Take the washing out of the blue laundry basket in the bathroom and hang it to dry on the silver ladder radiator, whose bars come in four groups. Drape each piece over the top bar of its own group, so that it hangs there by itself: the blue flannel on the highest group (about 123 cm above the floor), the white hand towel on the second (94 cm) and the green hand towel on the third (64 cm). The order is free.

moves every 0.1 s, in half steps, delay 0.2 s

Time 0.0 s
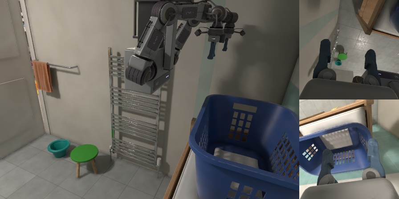C523 R575536470500600500541500591072e515491454 L622536549500600500459500409072e564492550

hold
B500498503
B498494511
B496488523
B495482535
B494476545
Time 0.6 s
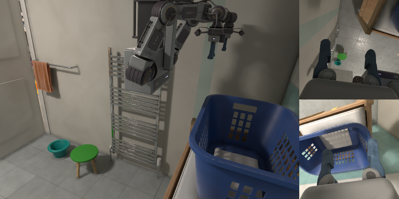C523 R575536470500600500539500592072e515491454 L620536550500600500461500408072e563492550

B493471554
B492467562
B491463569
B491460574
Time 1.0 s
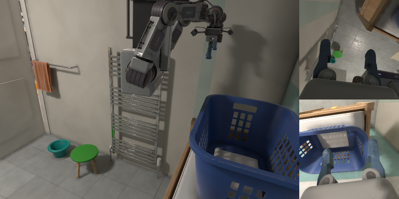C523 R572536472500600500528500596072e515491448 L608536556500600500472500404072e550492549

B490459578
B490458579
B491458578
B491459576
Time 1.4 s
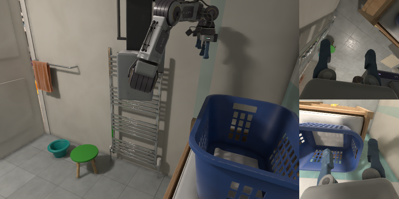C523 R567536473500600500506500600072e516491437 L583536563500600500493500400072e529492544

B491461573
B492464567
B493468560
B493473552
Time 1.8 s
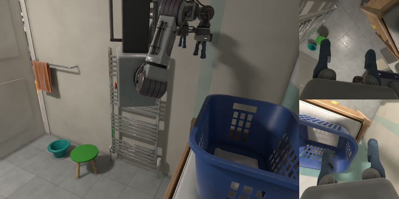C523 R561536473500600500481500598072e520491427 L554536565500600500519500402072e508492533

B494478542
B495484531
B497490520
B499496509
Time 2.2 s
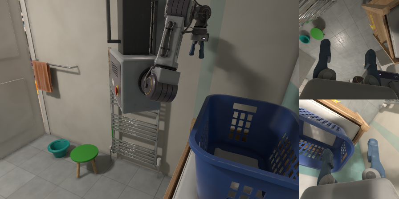C523 R558536473500600500468500595072e525491420 L538536562500600500532500405072e495492524

hold
hold
hold
hold
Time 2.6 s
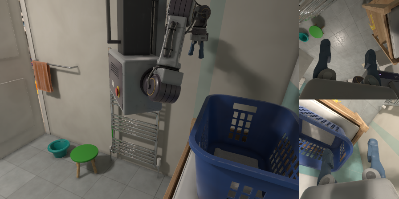C523 R557536473500600500464500593072e526491419 L534536562500600500535500406072e493492521

R500504500 L500504500
R500516500e500516500 L500516500e500516500
R500534500e500534500 L500534500e500534500
R500550500e502548500 L500550500e502548498
R500558500e506552497 L500560500e509552493
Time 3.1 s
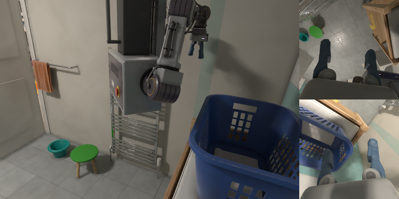C523 R557536473500600500464500593072e526491419 L534537562500600500535500406072e493492521

R500558500e506552497 L500558500e509552493
R500552500e502550498 L500552500e502550498
R500538500e492550503 L500538500e489548509
R500520500e490532503 L500522500e487532508
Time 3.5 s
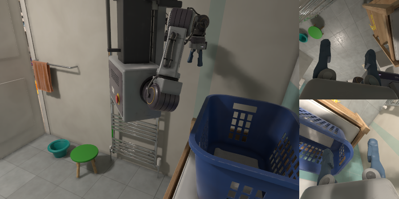C523 R557546473500600500464500593072e527500419 L534546562500600500535500406072e494501520

Re494516503
R500502500
hold
hold
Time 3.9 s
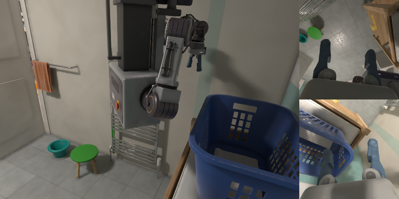C523 R557551473500600500464500593072e526506419 L534551562500600500535500406072e493508521

hold
hold
R506500497500506498500
R520498487501520496500
R540498473503542494500e509494479
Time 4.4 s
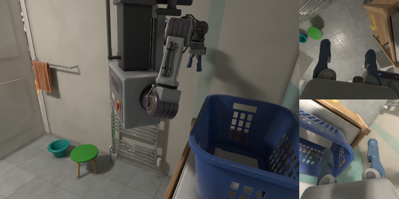C523 R557551473500600500464500593072e526506419 L534551562500600500535500406072e493507521

R560498456505564493500e515492466
R581498440508586489500e518490454
R593502424510604487500e521490448
R601506407514620488500e522492440
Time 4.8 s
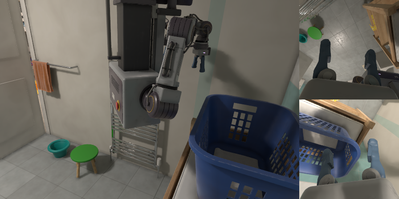C523 R563551469503600501485499599072e527506416 L534551562500600500535500406072e493507521

R603514393515630490500e523494432
R600524384519638492500e524498429
R593534379521638497500e522500428
R581542380522636499500e522504428
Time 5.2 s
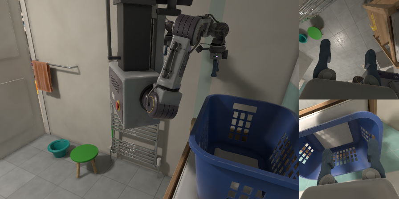C523 R580552454511599504551491585072e531504406 L534551562500600500535500406072e493508521

R566548386520628501500e519506432
R550550398520616503500e516508438
R538548412518600502500e513510447
R526542429514580502500e510510457
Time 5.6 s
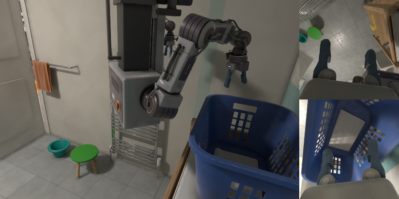C523 R595559433515599505597484519072e536505394 L534551562500600500535500406072e493507521

R517534450510558503500e506506469
R508520469506536503500e502504482
R504510486502518500500
hold
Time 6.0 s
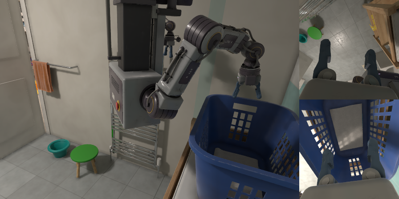C523 R601566419516598506593487466072e538506385 L534551562500600500535500406072e493508521

hold
R500500500
hold
R500502500500500500473
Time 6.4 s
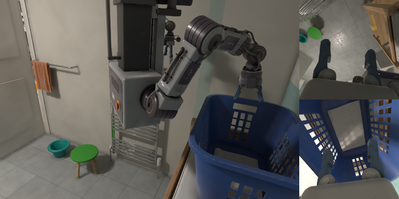C523 R601568418516598506590487459072e538507384 L534551562500600500535500406072e493508521

R498512498500500502500
R497528496
R495554493499500504500
R493580491499500506500
R491602489497500508500
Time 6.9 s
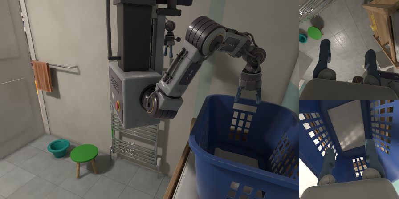C523 R601570417516599506590488458063e539507384 L534551562500600500535500406072e493508521

R490614485497500508500
R488620484497500508500
R488620484497500508500
R488620484497500508500
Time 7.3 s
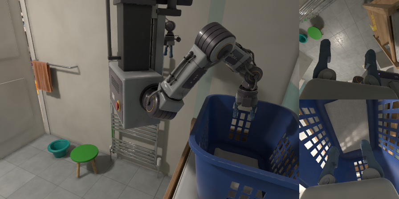C523 R600589415511599504591492459045e545511381 L534551562500600500535500406072e493508521

R488620484497498510500
R488620484497498510500
R490618485499500508500
R490612487499500506500
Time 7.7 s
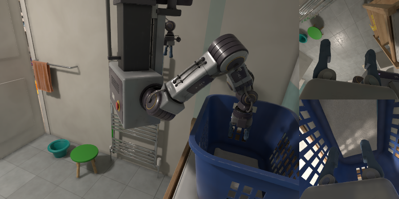C523 R598610412505600502591496459045e555518381 L534551562500600500535500406072e493508521

R492598487497500506500
R493574491
R497548494499500504500
R499524496
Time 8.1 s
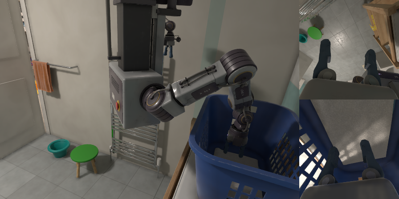C523 R596630410501600500591500459045e565528383 L534551562500600500535500406072e493508521

hold
hold
hold
R500512500
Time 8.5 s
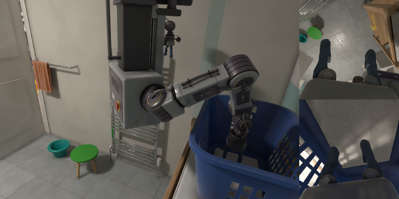C523 R596634409499600500591501459045e568532384 L534551562500600500535500406072e493508521

R500526498
R498546498
R499556496
R499552496
R500538498
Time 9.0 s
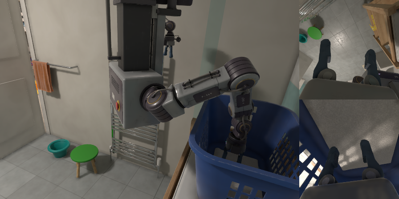C523 R596638409499600500591501459045e570534384 L534551562500600500535500406072e493508521

R500528500
R500524500
R500522500
R500520500
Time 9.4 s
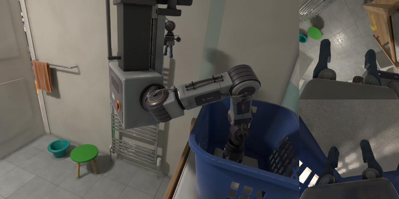C523 R596646409499600500591501459045e573540386 L534551562500600500535500406072e493508521

hold
R500506500
hold
hold
